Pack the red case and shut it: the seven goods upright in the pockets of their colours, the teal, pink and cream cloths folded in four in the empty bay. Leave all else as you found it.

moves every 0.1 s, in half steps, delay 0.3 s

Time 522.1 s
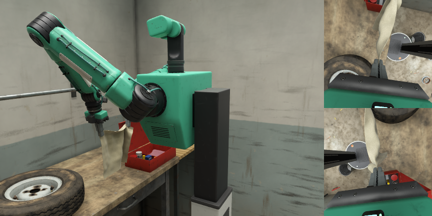C510 R448589597488597481416500554002e512518677 L421591555512597520585500447002e400474478

hold
hold
R503500497
hold
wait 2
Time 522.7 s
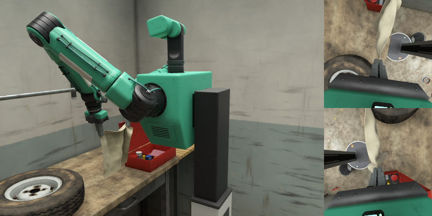C510 R447589596488597481416500554002e512518677 L421591555512597520585500447002e400474478

hold
hold
hold
R504500495498500499500 L502502494498500499500e488512496
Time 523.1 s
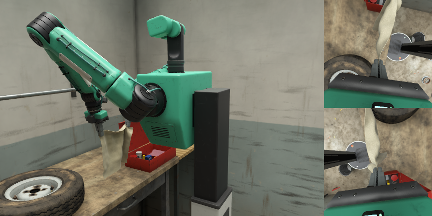C510 R447590596488597481416500554002e512518677 L421591555512597520585500447002e400474478

R506504492 L506506489497500497500e480522489
R508508491498498496500 L507508485498500496500e479528485
R510508488497498495500 L507508482497500495500e480528484
R511508486497500495500 L507508482497500495500e480528484
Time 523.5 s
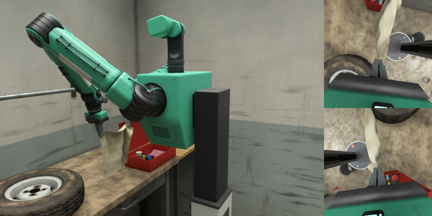C510 R448590596489597480416501554002e512518677 L421591554513597519585499447002e399474477

R514510486497500495500 L511510480497500495500e480530484
R514512486497500495500 L514512480497500495500e480530484
R515512484497500495500 L514514480495500493500e480532486
R517512483497500495500 L512514479495500493500e479534485
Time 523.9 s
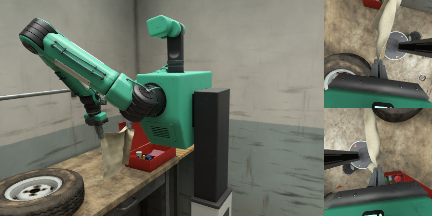C510 R450592594493597478416505553002e510519677 L422594551516597517584495446002e395479473

R515512481495500493500 L513514477495500493500e480536484
R516514480495500493500 L516514477495498493500e478542480
R519514479495500493500 L518514478493498492500e476546478
R519514482495500493500 L518512478495500493500e481542479
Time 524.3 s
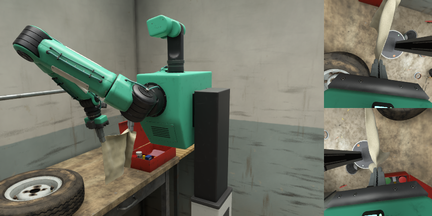C510 R453595590497597475416511553002e509521677 L425597547521597513584489446002e391486470

R519512482495500493500 L518512478495500493500e485536483
R518512481495498493500 L518512478495500493500e487532487
R515510484497498495500 L515510484497500495500e487528487
R510506490498500496500 L510506490
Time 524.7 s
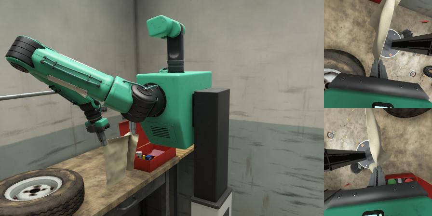C510 R456598587501596472417516553002e507524676 L428599543525596510583484447002e387494465

hold
R503498500
hold
hold
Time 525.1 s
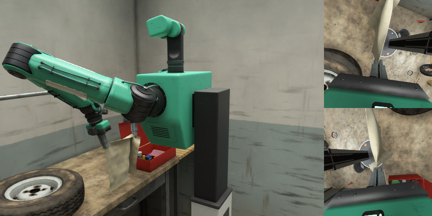C510 R458601584505595470417521552002e505526676 L430602539529595508583480448002e385499462

hold
hold
hold
hold
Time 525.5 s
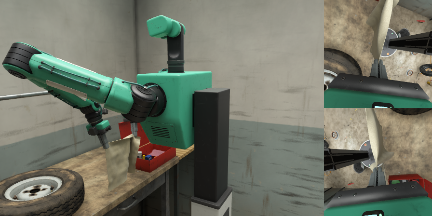C510 R458600584505595470417521552002e505526676 L431602539529595508583480448002e385499462

hold
hold
hold
hold
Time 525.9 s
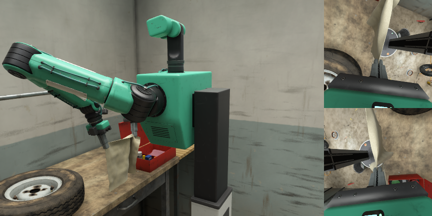C510 R458600584505595470417521552002e505526676 L431602539529595508583480448002e385499462

hold
hold
hold
hold
